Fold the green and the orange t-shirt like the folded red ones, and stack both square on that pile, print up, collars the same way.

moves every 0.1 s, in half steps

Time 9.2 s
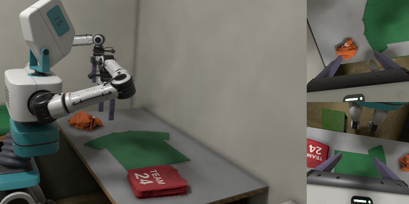C516 R449627620500600500451500587128e474573551 L423611712500600500549500413128e349556711

hold
R498500501
R495502503502500504500
R487504504503502507500
R477506507503506512500e502502495
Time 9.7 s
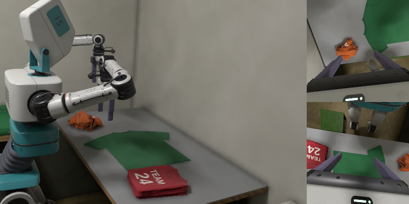C516 R447628621497600501451498587128e475573551 L423611712500600500549500413128e349556711

R468506511506508517500e501500493
R459506515509508523500e502504490
R450506520509510529500e502504490
R441502524509516533500e504508489
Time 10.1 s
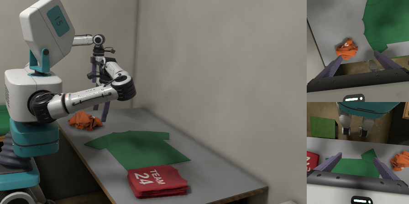C516 R438629624481598507459485590128e475574549 L423611712500600500549500413128e349556711

R435494527511520537500e505510487
R431488531511522541500e505510482
R429478536512526548500e505512482
R431468542510532553500e506516480
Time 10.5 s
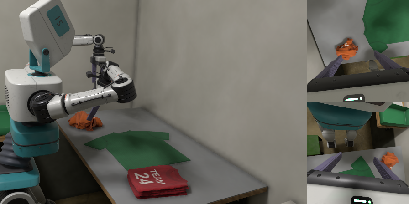C516 R423626631455587520482469593128e476576546 L422611712500600500549500413128e349556711

R437456545509536556500e505514478
R447446552506542559500e505516478
R462434560506546564500e505516473
R483430566503550567500e505520473
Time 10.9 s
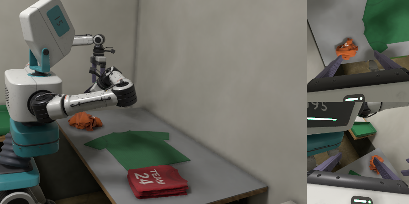C516 R412615642432559542526466590128e477579541 L422610712500600500549500413128e349556711

R509426571500556569500e505522473
R534430572496560571500e504522471
R563438572492564572500e502518472
R594454566489568574500e501520471
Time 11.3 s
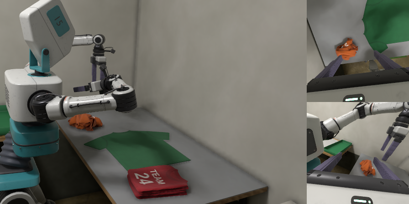C516 R418600658435525572574497567128e478582536 L423611712500600500549500413128e349556711

R619476558487570575500e501524471
R641502545484574574500
R658530529479576572500
R663558507476576571500
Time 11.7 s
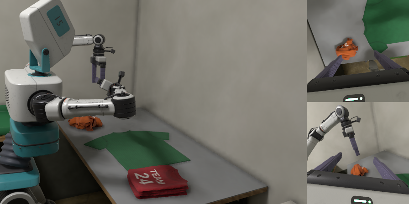C516 R448600668474510596585550518128e478587529 L423611712500600500549500413128e349556711

R665582483473578568500e497516475
R662598458471578565500
R652604438472576562500
R638596423474576557500e497514484
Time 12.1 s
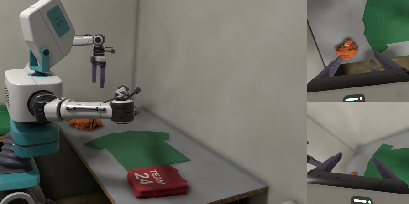C516 R483620660521529593544583464128e477589523 L423611712500600500549500413128e349556711

R620588412473574555500e498516487
R596580403474570552500e498510492
R571570398475566550500e499510494
R543564395472558549500e499508494
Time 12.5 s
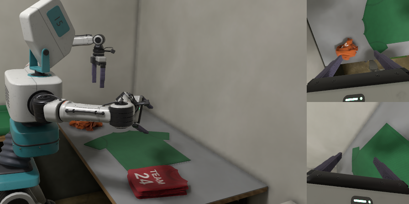C516 R504638639546560565483579440128e476593520 L423610712500600500549500413128e349556711

R517560397471552547500e499504494
R494554399471546545500e499504494
R477542405472538544500e499504498
R463532413473532542500e499504494
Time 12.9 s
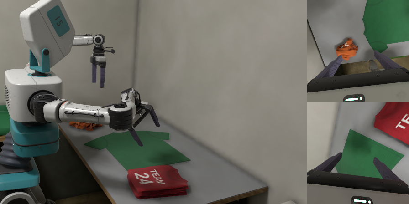C516 R504650617538586535438551440128e476594519 L423610712500600500549500413128e349556711

R458524421476528538500e499504498
R453514429476522534500e500506500
R453506438477516531500
R457502447480512527500
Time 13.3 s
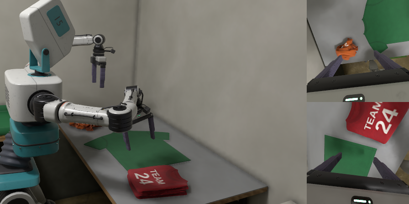C516 R494654601517598513418522446128e476595518 L423611712500600500549500413128e349556711

R461496456484510523500
R467494463487508519500e500506500
R473494471490506516500
R482498480492504511500
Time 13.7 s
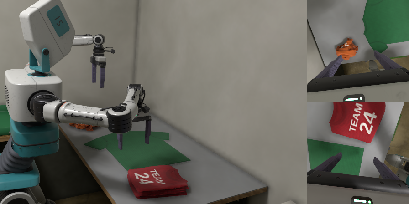C516 R486653592503600502413503450128e475595517 L423611712500600500549500413128e349556711

R490498489496502506500
R496498495497500504500
hold
hold
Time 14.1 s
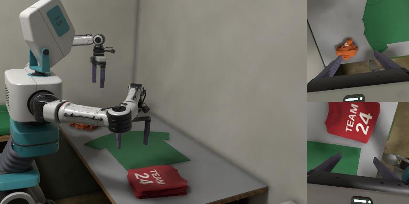C516 R485653591500600500413500451128e476595517 L423611712500600500549500413128e349556711

R501500502
hold
L498500501
L495500504
L492498511499498498500
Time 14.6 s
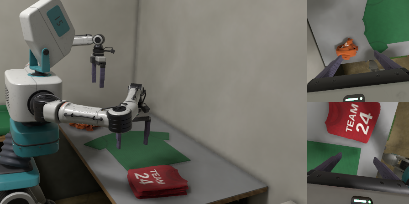C516 R485653591500600500413500451128e476595517 L422610713500600500549500413128e348556711

L488498517500496496500e477500502
L481498520499496494500e468500502
L474498525499494494500e461504503
L472500529498494492500e457508503
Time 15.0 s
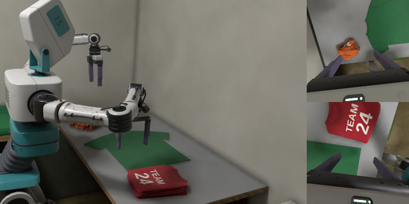C516 R485653591500600500413500451128e476595517 L417610718505600499553497415128e342557712

L468502531497494490500e451510504
L465504530497492488500e444516504
L463508529494494487500e443522505
L462514527494494487500e440528504
